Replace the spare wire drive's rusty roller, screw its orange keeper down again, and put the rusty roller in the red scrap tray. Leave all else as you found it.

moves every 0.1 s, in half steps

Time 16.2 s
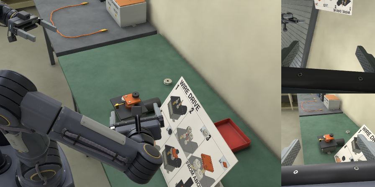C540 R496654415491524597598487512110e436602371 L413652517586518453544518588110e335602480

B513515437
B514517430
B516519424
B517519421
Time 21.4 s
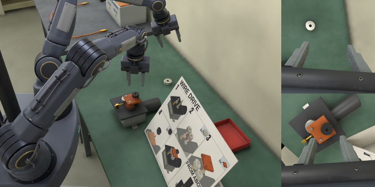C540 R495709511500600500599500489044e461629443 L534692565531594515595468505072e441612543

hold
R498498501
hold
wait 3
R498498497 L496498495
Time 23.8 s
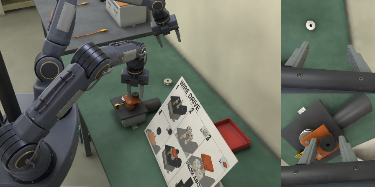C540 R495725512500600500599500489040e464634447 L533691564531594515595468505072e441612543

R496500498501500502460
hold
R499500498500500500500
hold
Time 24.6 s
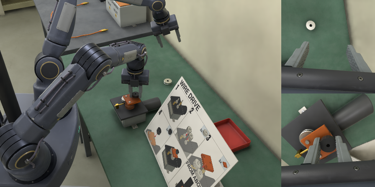C540 R494725512500600500600500492028e464635447 L533691564531594515595468505072e441612543

R499498498502416499500e521514484
R499498498502396499500
R499498498500390500500
R499498498500390500500
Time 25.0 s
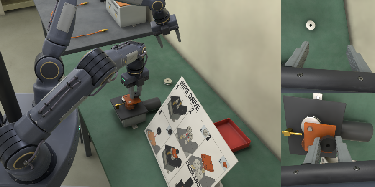C540 R494725512500600500575500566028e468637444 L533691564531594515595468505072e441612543

R499498498500390500500e524520485
R499498498501390502500
R499498498501392502500
R499498498500390500500
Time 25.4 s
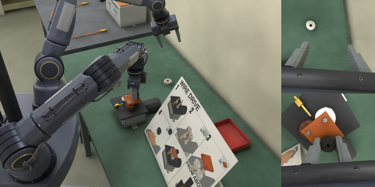C540 R494725512500600500503500600028e472641441 L533691564531594515595468505072e441612543

R499496498502390499500e519522488
R499496498502392499500
R499496498502390499500
R497496500501390502500
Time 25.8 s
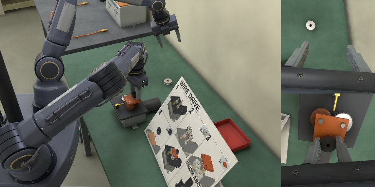C540 R494725512500600500429500571028e476645439 L533691564531594515595468505072e441612543

R498496501501394502500
R498496501503390500500e516522491
R498496501503390500500
R498496501503392500500
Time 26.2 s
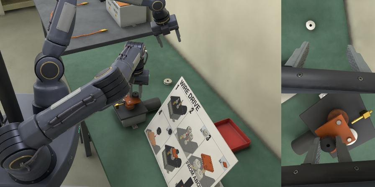C540 R494725512500600499400500508028e478649437 L533691564531594515595468505072e441612543

R497496500503390500500e514522495
R497496500501392502500
R497496500501390502500
R497496500501390502500e511522494
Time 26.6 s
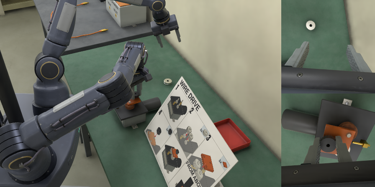C540 R495725512500600500426500433028e480652436 L533691564531594515595468505072e441612543

R497496500501392502500
R497496500501392502500
R497496500501398502510
R497496500500436500508
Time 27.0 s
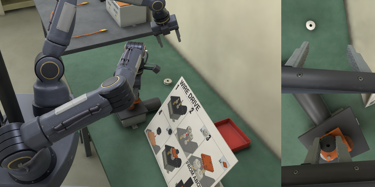C540 R495725512500600500501500400028e482656435 L533691564531594515595468505072e441612543

R497496500500478500500
hold
hold
R498500497500500500500
R498500497500508500500e503508500
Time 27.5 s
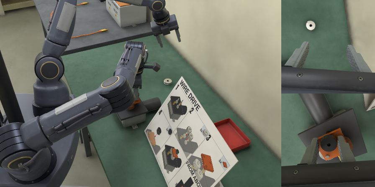C540 R494725512500600500506500400036e482656435 L533691564531594515595468505072e441612543

R498500497500546500500e500502500
R498498497500586500500
R496496498500604500500
R497498500500608500500e494488505
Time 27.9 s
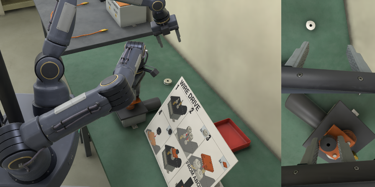C540 R494725512500600500455500410036e481654436 L533691564531594515595468505072e441612543

R499498498500610500500
R498500497500608500500
R496498498500610500500e492486506
R499498498500610500500
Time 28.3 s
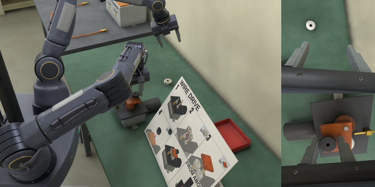C540 R494725512500600500404500472036e480651436 L533691564531594515595468505072e441612543

R499498498500608500500
R499498498500608500500
R498498497500608500500e490488507
R499498498500610500500
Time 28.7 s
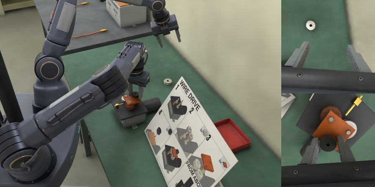C540 R495725512500600500414500550036e477647438 L533691564531594515595468505072e441612543

R496498498500608500500
R496498498500608500500
R499498498500610500500e489486508
R499498498500610500500
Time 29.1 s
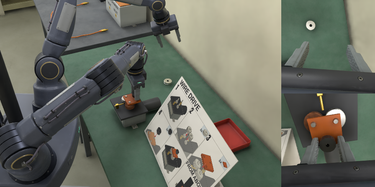C540 R494725512500600500476500597036e474643440 L533691564531594515595468505072e441612543

R499498498500610500500
R498498497500610500500
R498498497500610500500e484486509
R497498500500610500500
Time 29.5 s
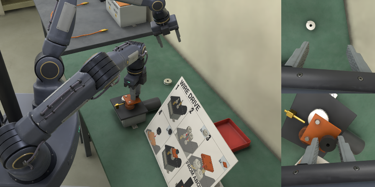C540 R494725512500600500555500584036e470639442 L533691564531594515595468505072e441612543

R499498498500608500500
R499498498502608499500
R498498497502610499500e482488513
R496498498500600500500
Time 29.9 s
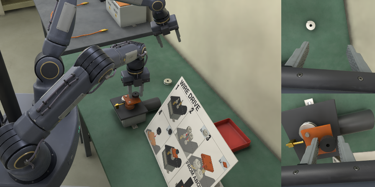C540 R495725512500600500598500519036e466636445 L533691564531594515595468505072e441612543

R496498498500566500500
R499498498500522500500
hold
hold
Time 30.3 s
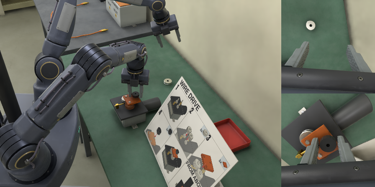C540 R495725512500600500599500489036e464635447 L533691564531594515595468505072e441612543

R496498498500500500464
hold
hold
R499498498
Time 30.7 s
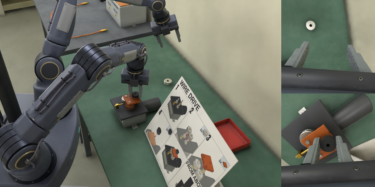C540 R494725512500600500599500489029e464635447 L533691564531594515595468505072e441612543

R499498498500492500500
R499498498500454500500
R499498498500414500500
R499498498500396500500e525518484
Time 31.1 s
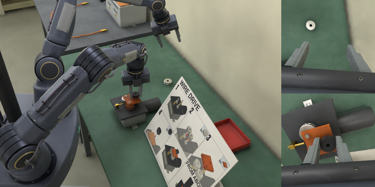C540 R494725512500600500595500531029e466636446 L533691564531594515595468505072e441612543

R499498498500392500500
R499498498500390500500
R499498498502390499500
R499498498503392500500e522520486
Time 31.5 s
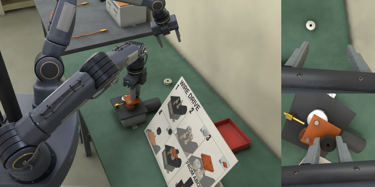C540 R494725512500600500542500591029e470639442 L533691564531594515595468505072e441612543

R499498498501392502500
R499498498500392500500
R499498498502392499500e519522488
R499498498502390499500
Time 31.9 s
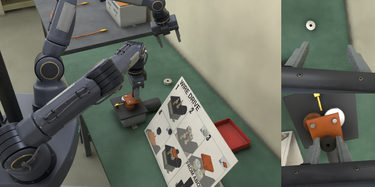C540 R494725512500600500464500593029e474643440 L533691564531594515595468505072e441612543

R497498500503390500500
R497498500501390502500
R497498500501390502500e517524492
R497498500501390502500
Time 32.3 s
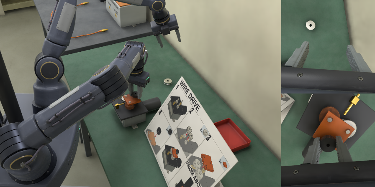C540 R494725512500600500407500538029e477647438 L533691564531594515595468505072e441612543

R497498500501392502500
R497498500501390502500
R497498500501390502500e512522493
R497498500501390502500
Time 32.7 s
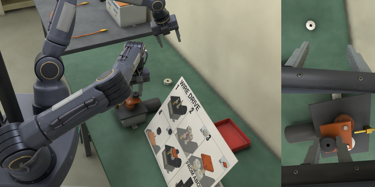C540 R495725512501600500409500458029e479650436 L533691564531594515595468505072e441612543

R497498500501390502500
R497498500501392502500e512524496
R497498500501390502500
R497498500501390502500
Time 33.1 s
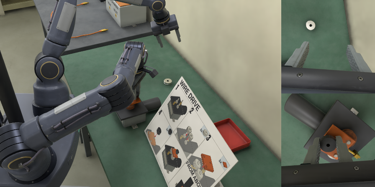C540 R495725512500600500468500405029e482654435 L533691564531594515595468505072e441612543

R497498500498398501510e506520501
R497498500500436500507
R497498500501478502500
hold
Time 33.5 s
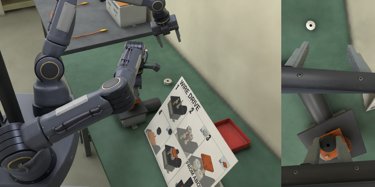C540 R495725512500600500506500400028e483657435 L533691564531594515595468505072e441612543

hold
R496498498
R496498498500508500500
R498498497500546500500
